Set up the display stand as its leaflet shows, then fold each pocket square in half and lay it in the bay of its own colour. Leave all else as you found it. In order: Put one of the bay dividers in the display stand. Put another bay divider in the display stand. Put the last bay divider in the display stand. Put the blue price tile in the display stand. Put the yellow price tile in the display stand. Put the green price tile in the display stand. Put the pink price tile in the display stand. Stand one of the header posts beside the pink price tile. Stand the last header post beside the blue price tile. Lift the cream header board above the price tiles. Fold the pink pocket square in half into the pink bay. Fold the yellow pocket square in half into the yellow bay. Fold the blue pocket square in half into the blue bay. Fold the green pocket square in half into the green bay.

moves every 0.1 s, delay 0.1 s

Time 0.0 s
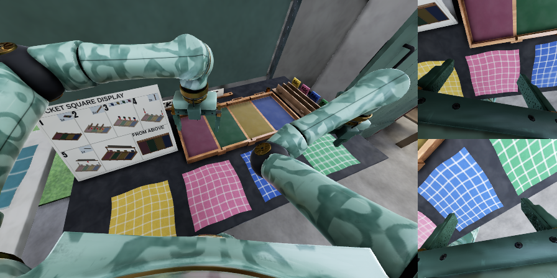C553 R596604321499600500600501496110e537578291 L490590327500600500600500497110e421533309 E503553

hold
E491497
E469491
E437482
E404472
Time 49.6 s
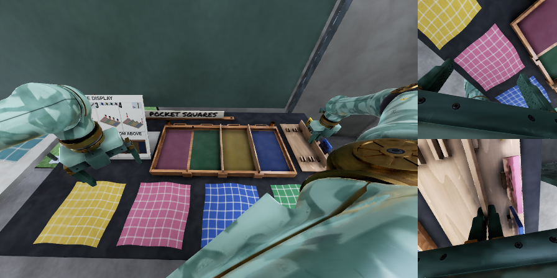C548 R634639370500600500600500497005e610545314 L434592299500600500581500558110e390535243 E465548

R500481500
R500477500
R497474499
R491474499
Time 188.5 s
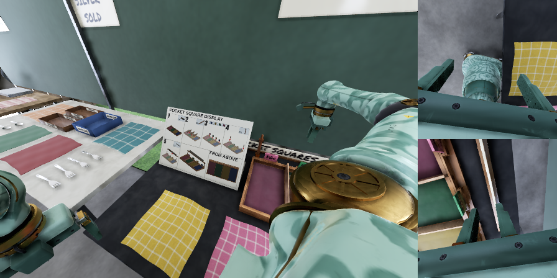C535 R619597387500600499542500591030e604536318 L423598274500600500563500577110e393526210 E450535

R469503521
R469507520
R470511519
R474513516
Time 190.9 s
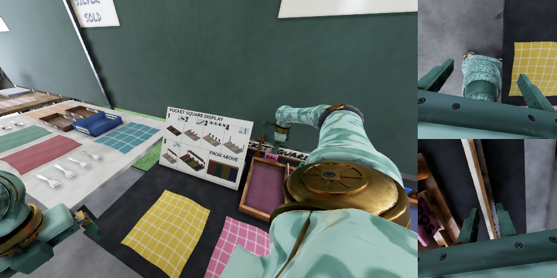C535 R592627402500600500540500592030e588546335 L423598274500600500563500577110e393526210 E450535

hold
hold
hold
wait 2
R500494499
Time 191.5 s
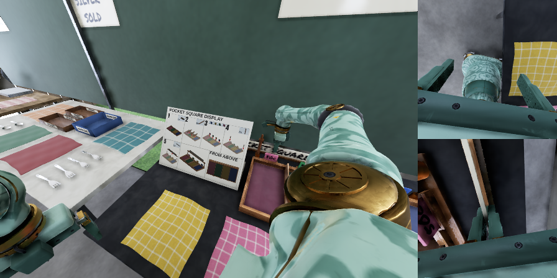C535 R592627402500600500540500591006e588546335 L423598274500600500563500577110e393526210 E450535

R501489500
R501484500
R500482500
R500483500
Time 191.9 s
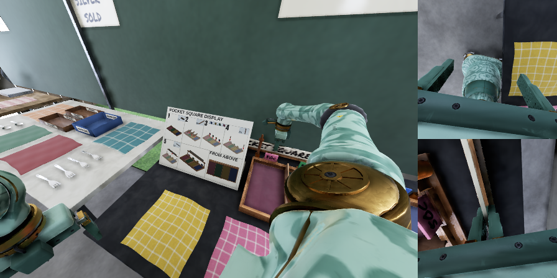C535 R592623402501600500540500592006e589544334 L423598274500600500563500577110e393526210 E450535

R500486499
R500491499
hold
R500499500
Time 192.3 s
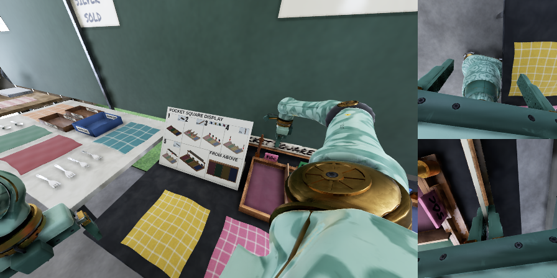C535 R592618402501600500540500592006e591543333 L423598274500600500563500577110e393526210 E450535

hold
hold
R500497499
R500494499
R501490499
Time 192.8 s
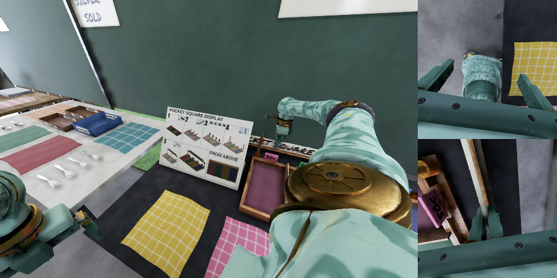C535 R592617402500600500540500592006e591543333 L423598274500600500563500577110e393526210 E450535

R502485498
R502480497e507498495
R502476497
R503472497
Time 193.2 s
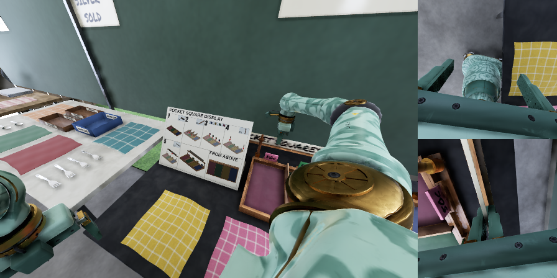C535 R592611402500600500540500592006e593541331 L423598274500600500563500577110e393526210 E450535

R504469496
R504468496
R503469496
R504470495
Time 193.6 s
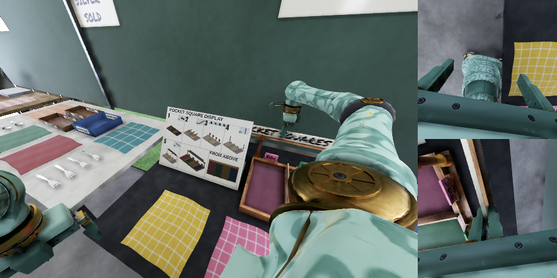C535 R594600400500600500540500592006e596539328 L423597274500600500563500577110e393526210 E450535

R506471494
R510474491
R514478488500501500500
R517482485
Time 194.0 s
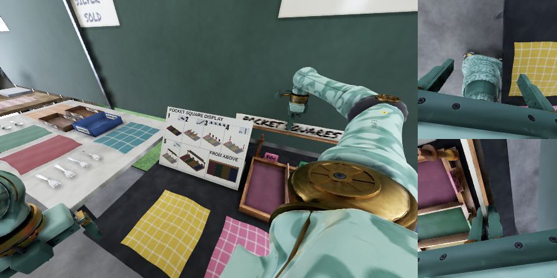C535 R597586397500600500540500592006e598536326 L423597274500600500563500577110e393526210 E450535

R520486482e512495485
R521490480e513497482
R522493479
R523496478
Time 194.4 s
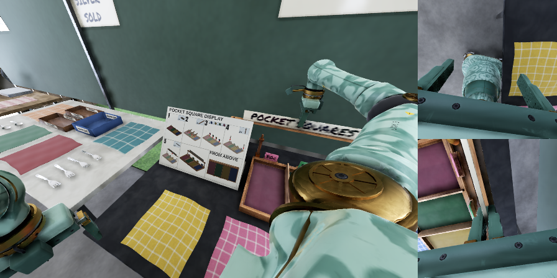C535 R604580391500600500541500591006e603534319 L423597274500600500563500577110e393526210 E450535

R522498478
R522499478
R522500477
R522500477
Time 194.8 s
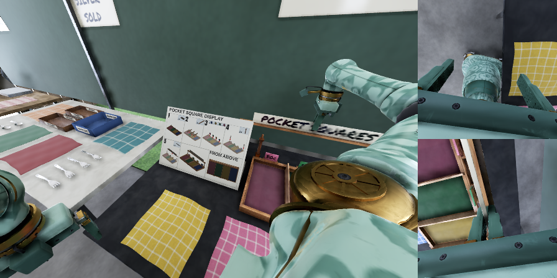C535 R615579381500600500541500591006e609532309 L423597273500600500563500577110e393526210 E450535

R523500477e510505480
R523500477e509505481
R522500478
R520500480
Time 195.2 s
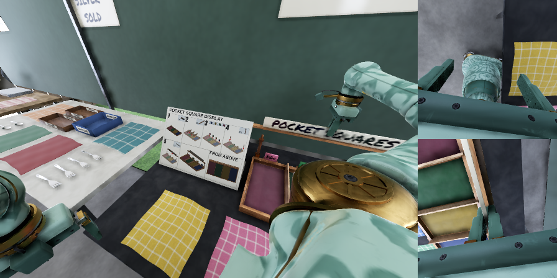C535 R625580371500600500541500591006e613534300 L423597274500600500563500577110e393526210 E450535

R517499482
R514499485
R511499488
R508499492
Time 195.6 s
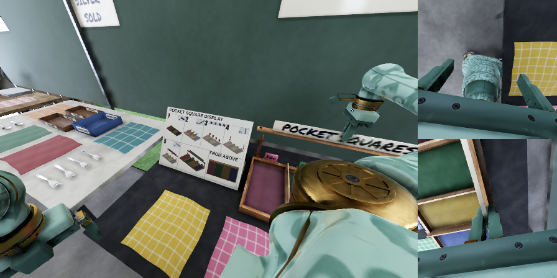C535 R632580363500600500541500591006e615534294 L423597274500600500563500577110e393526210 E450535

R504499495
R502499498
R501499499
hold
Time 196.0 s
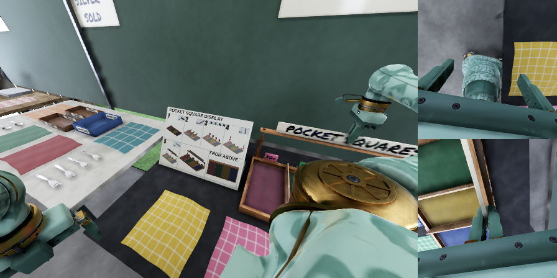C535 R635580361501600500541500591006e616534292 L423597274500600500563500577110e393526210 E450535

hold
R500500499500500501500
R500503499
R500504499
R500504500
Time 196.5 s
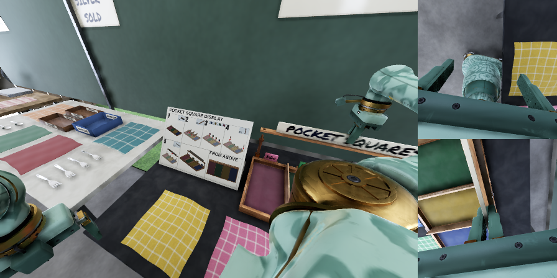C535 R635581361500600500541500591006e616534292 L423597274500600500563500577110e393526210 E450535

R500504500
R500504499500499500500
R500504499
R500504499
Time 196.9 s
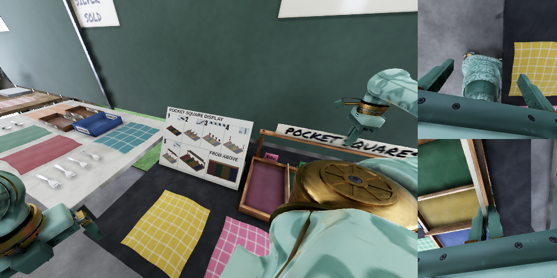C535 R635583361500600500541500591006e616536292 L423597274500600500563500577110e393526210 E450535

R500504500
R500504500
R500504500e500507500
R500504499
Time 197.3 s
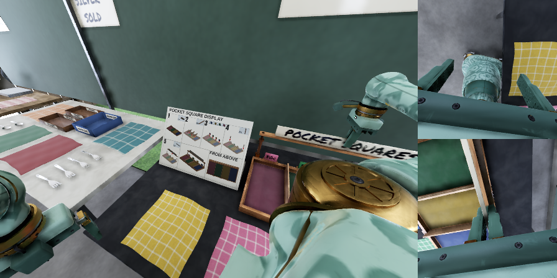C535 R635585361500600500540500592006e616537291 L423597274500600500563500577110e393526210 E450535

R499503499
hold
R500499500
hold
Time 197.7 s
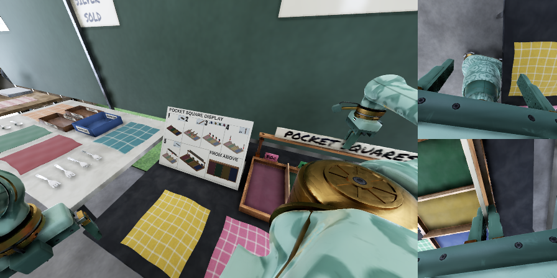C535 R635587360500600500540500592006e616539291 L423597274500600500563500577110e393526210 E450535

hold
hold
R500500499
R500502499
R500503500
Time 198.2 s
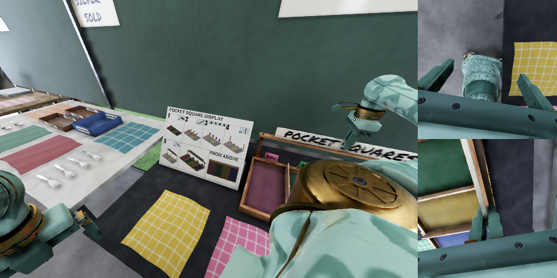C535 R635587361500600500540500592006e616539291 L423597274500600500563500577110e393526210 E450535

R500503500
R500503499
R500504499
R500504499
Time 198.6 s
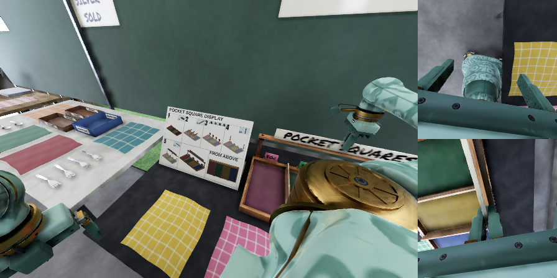C535 R635589360500600500540500592006e616540291 L423597274500600500563500577110e393526210 E450535

R500503500
R500503500
R500503500
R500503499
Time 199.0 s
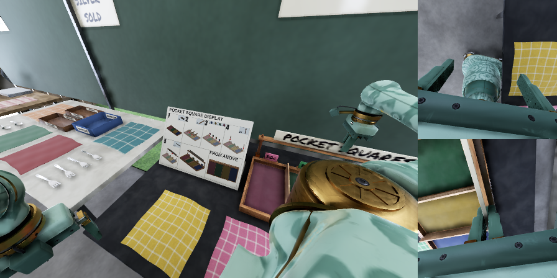C535 R635591361500600500540500592006e616541291 L423597274500600500563500577110e393526210 E450535

R500504499
R500499500
hold
hold
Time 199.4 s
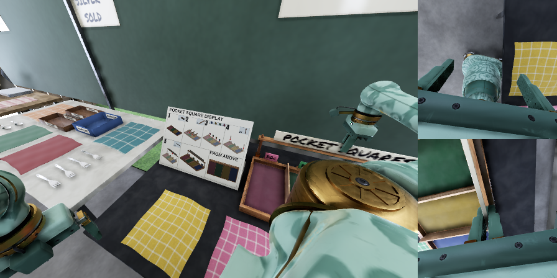C535 R635591361500600500540500592006e616541291 L423597274500600500563500577110e393526211 E450535

hold
hold
hold
R500500499500500500524
hold
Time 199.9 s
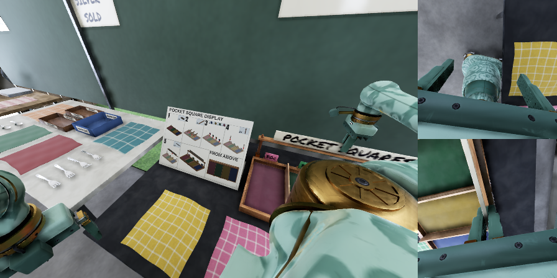C535 R635591361500600500540500592006e616541291 L423597274500600500563500577110e393526210 E450535

hold
hold
hold
hold
R500492500
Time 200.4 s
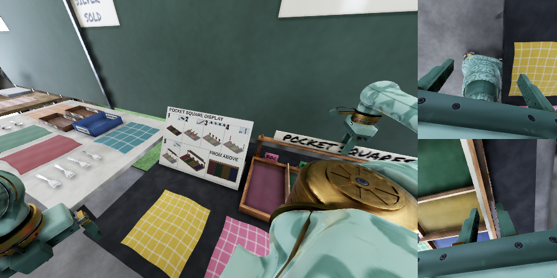C535 R635591360500600499540500592030e616541291 L423597274500600500563500577110e393526210 E450535

R500484500
R500475499
R500470498500501500500
R497472492500503500500
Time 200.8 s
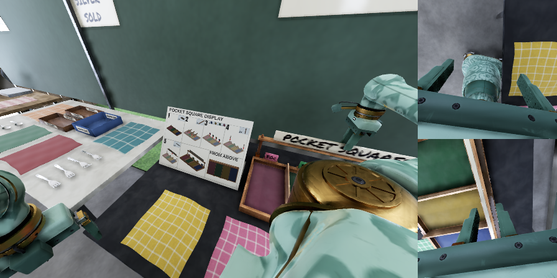C535 R635585360500600500540500592030e616537291 L423597274500600500563500577110e393526210 E450535

R493476485500505500500
R489480479500507500500
R487483476500509500500e501486474
R488487479500508501500
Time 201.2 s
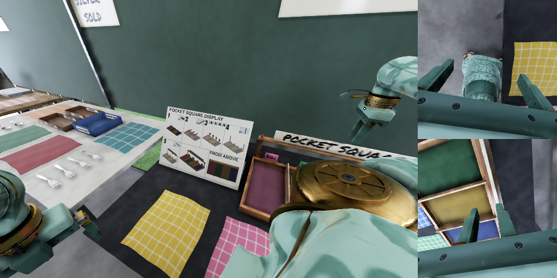C535 R633575356501600500545500589030e616528285 L423597274500600500563500577110e393526210 E450535

R491491485500506501500
R496496492
R499499497
hold
